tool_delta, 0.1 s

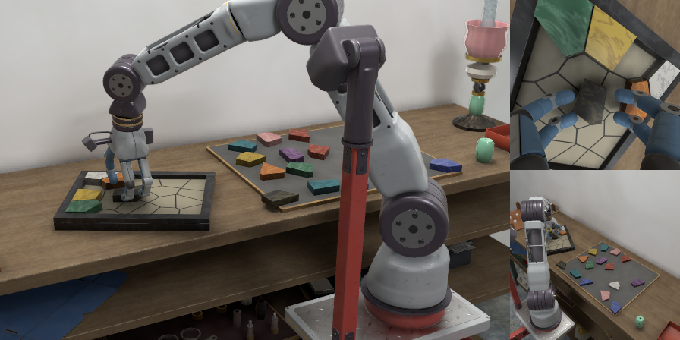R -262 586 1315, -8 99 13, -49 -15 86, 53, tips 18 -34 134, 18 34 134, -18 34 134, -18 -34 134. Camera 620, 0 38 93, 100 -1 0

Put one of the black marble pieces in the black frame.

R499505501500502489501t500500500i500500500m500500500r500500501
